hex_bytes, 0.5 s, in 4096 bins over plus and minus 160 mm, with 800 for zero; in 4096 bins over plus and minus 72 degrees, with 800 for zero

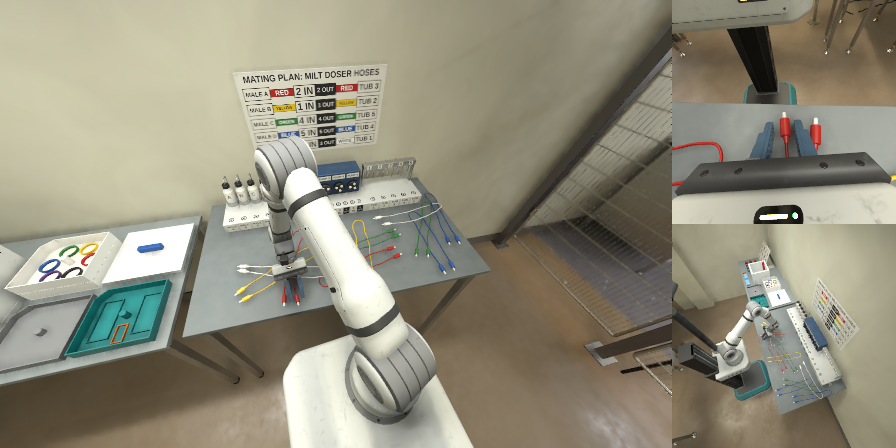R -135 730 344, 23 71 -67, -94 0 -33, 28. Base. Head -17 47. Camera 747, 0 73 68, 100 0 0

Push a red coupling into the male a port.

7EC80080D800800800BE7800800800800800
